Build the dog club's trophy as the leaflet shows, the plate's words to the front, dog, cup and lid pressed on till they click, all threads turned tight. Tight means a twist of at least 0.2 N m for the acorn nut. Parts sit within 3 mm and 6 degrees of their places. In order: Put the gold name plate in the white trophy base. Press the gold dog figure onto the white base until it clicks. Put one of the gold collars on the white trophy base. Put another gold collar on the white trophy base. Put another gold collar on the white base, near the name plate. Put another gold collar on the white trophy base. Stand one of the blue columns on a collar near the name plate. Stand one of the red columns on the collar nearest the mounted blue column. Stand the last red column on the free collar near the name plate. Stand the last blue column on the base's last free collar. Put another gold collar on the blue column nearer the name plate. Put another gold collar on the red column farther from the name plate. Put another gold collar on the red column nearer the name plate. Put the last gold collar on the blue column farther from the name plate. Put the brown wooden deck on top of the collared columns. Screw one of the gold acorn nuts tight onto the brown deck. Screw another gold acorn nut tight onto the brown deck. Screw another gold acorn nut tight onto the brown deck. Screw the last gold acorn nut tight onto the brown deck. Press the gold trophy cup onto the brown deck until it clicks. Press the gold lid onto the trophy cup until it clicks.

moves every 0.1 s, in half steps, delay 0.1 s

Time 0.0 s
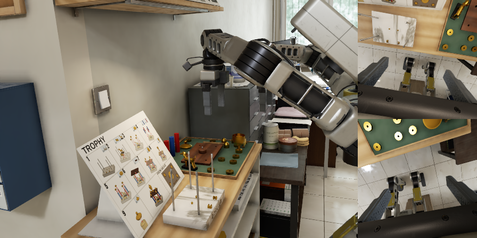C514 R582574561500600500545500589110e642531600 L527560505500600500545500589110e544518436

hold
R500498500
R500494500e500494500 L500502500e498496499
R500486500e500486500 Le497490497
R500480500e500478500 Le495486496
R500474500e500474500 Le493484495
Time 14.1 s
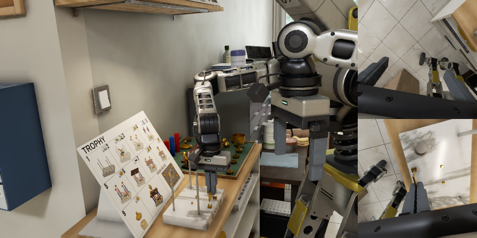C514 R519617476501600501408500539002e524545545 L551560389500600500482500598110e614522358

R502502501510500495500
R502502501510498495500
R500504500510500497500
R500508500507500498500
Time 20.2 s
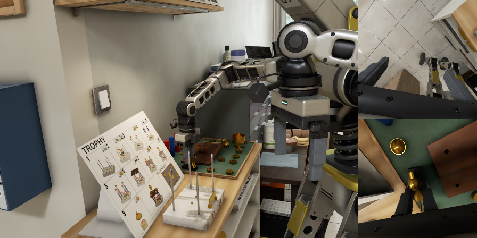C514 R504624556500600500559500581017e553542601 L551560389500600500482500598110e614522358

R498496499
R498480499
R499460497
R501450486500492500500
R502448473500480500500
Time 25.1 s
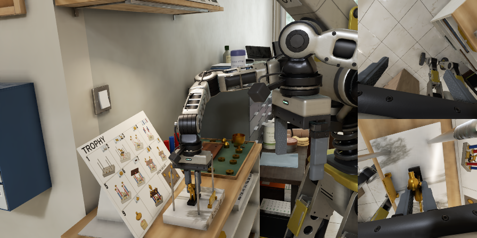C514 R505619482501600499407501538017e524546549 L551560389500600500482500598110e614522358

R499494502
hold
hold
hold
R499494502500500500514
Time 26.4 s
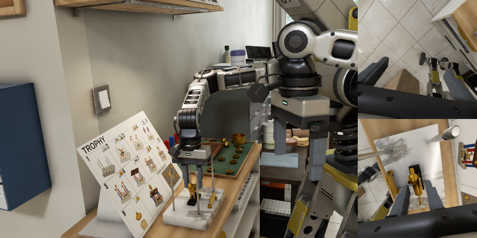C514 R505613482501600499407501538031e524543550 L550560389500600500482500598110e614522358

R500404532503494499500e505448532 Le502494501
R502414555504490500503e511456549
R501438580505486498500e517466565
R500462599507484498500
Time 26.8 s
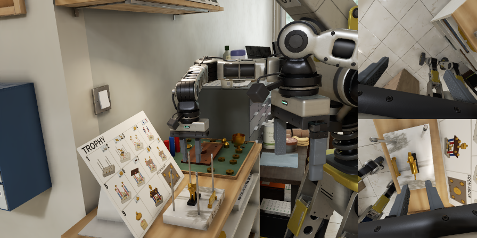C514 R505593489501600500406501534034e525532557 L550560389500600500482500598110e614521358

R499484607509482499500
R500500610509480499503
R501508612509480499500
R501510612509482499500e544502573
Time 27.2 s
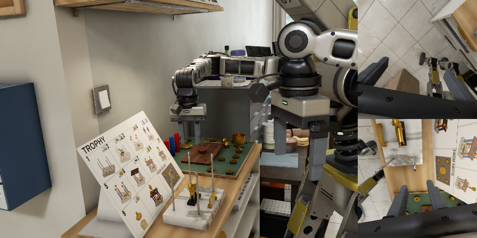C514 R505588508501600505403500523037e532530575 L551560389500600500482500598110e614522358

R500512610509482499500e548500568
R500512610507480498503e553502566
R500514610509480499500
R500514610509482499500
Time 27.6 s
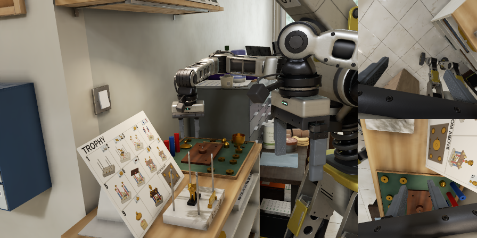C514 R506591536500599512400500506040e543531591 L551560389500600500482500598110e614522358

R500516610508482501500
R500518610508482501500
R500518610508482501500
R498518609508482501500
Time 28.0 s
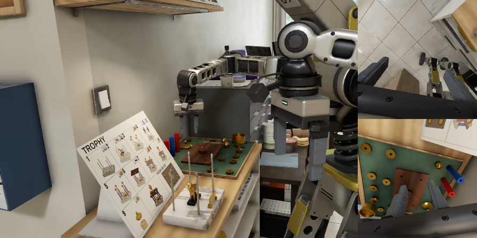C514 R506594560498598517400500492040e556533603 L551560389500600500482500598110e614522358

R498520609508480501500
R498522609508480501500
R498522609507482503500
R499524607509482504500
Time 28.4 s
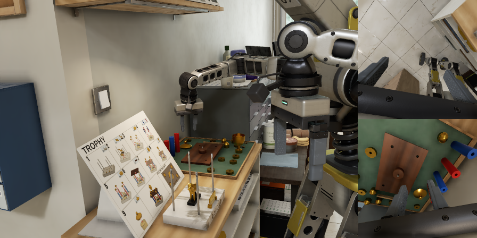C514 R506599584495597522403500478040e569536610 L551560389500600500482500598110e614522358

R499524607509482504500
R499526607507482503500
R499526607507482503500
R499528605507480503500
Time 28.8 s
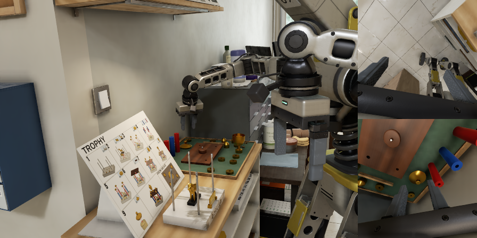C514 R505604608489596527406499465040e579537613 L551560389500600500482500598110e614522358

R498528604507480503500
R498526604507482503500
R497524595507484505500
R498524581505486504500
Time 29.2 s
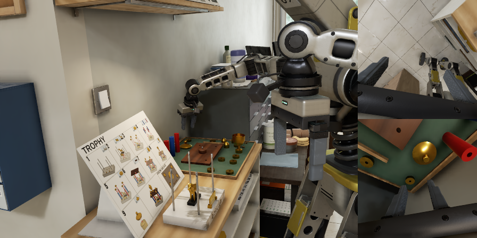C514 R505610631484594530412500452040e583537614 L551560389500600500482500598110e614522358

R498526553504490501500
R499526525
R497516507
hold
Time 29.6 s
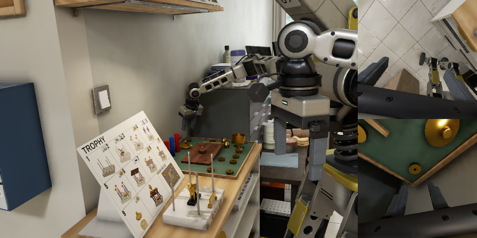C514 R505616644480593531416500445040e582538614 L551560389500600500482500598110e614522358

hold
hold
R503516499
R503532499499498502500
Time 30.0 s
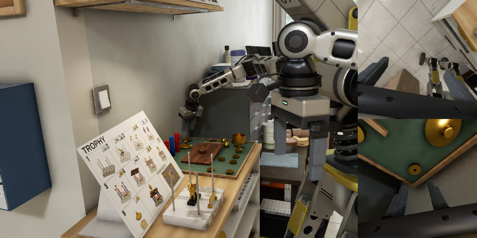C514 R505617644480593531416500445040e581538613 L551560389500600500482500598110e614522358

R503546499
R501554498
R501548498
R500532500
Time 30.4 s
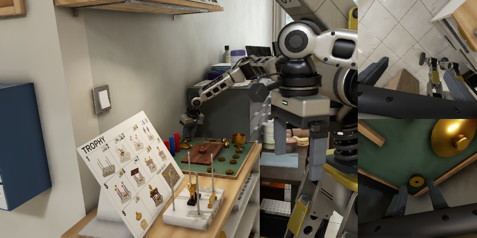C514 R505627643479593531417500445040e578539613 L551560389500600500482500598110e614522358

R500516500
hold
hold
R500498500502500501483
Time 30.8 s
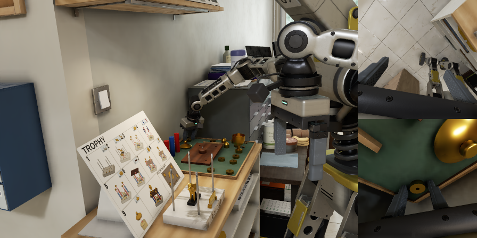C514 R505630643479593531417500445040e576540612 L550560389500600500482500598110e614522358

hold
hold
hold
R500498500
R501480498500500500495
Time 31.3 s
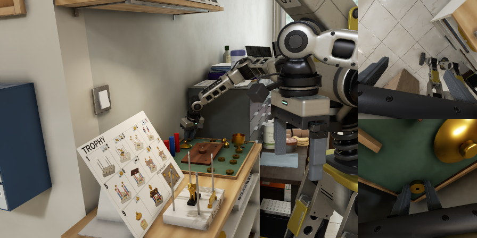C514 R505630643479592532417500445027e576540612 L551560389500600500482500598110e614522358

R500460494
R501454475500498500500
R499456452500496500500
R501460425498494499500
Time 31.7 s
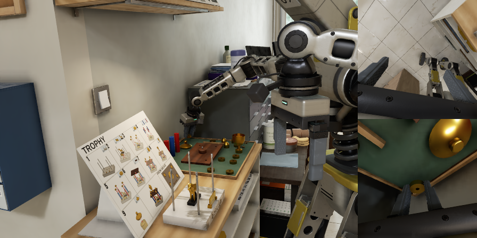C514 R505623641478592531417500444027e580538613 L551560389500600500482500598110e614522358

R502462406498492499500
R502462397500492500500
R500460397500492500500
R500460397501492498500
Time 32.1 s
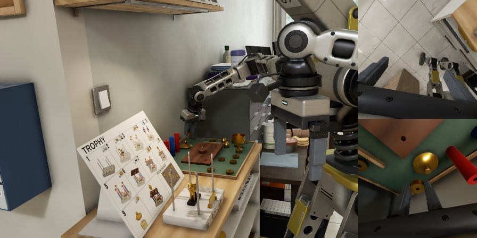C514 R506614622477592530420499440027e585537614 L551560389500600500482500598110e614522358

R502462396499492497500
R501464395498492499500
R501464395500492500500
R501466395500490500500
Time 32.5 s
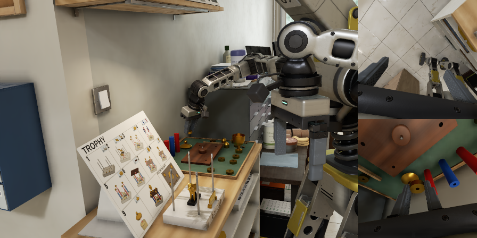C514 R506606599475593529424500435027e582537614 L551560389500600500482500598110e614522358

R501468393498490499500
R501470393498492499500e441498481 Le500502500
R501470393500492500500
R501472393500490500500
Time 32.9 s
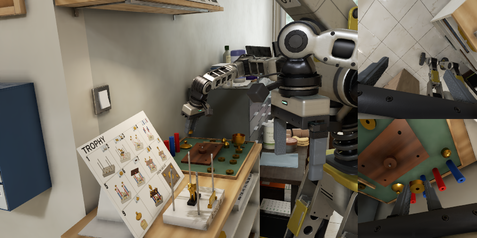C514 R506598576473593527429499430027e572537611 L551560389500600500482500598110e614522358

R504476392499490497500
R502478391501492498500
R500480390500492500500
R500482390500490500500
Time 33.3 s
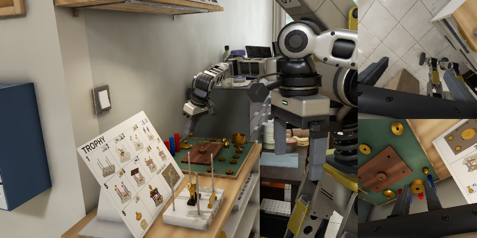C514 R506592552472593525434500425027e555537602 L551560389500600500482500598110e614522358

R502482391498490499500e423490427
R502484391500492500500e431488419
R502488391500492500500e435492414
R500490390500490500500e442496406
